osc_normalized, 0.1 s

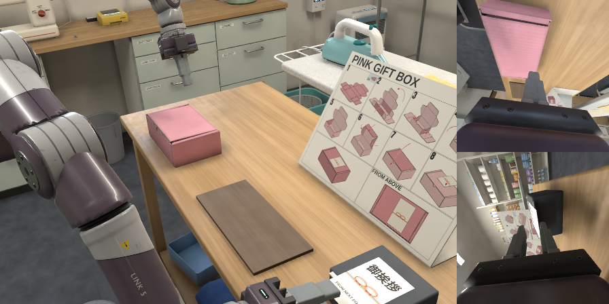R 421 -658 92, 98 -5 -18, -18 0 -98, 30. L 550 90 168, -2 -42 -91, 100 -8 1, 0. Base. Camera 122 -992 596, 39 78 -50, 87 -48 -7

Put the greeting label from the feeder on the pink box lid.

[0.053, -0.003, -0.010, -0.002, -0.023, 0.000, 0.43, 0.000, 0.003, 0.000, 0.000, 0.000, 0.000, 1.00, 0.000, 0.000, 0.000]
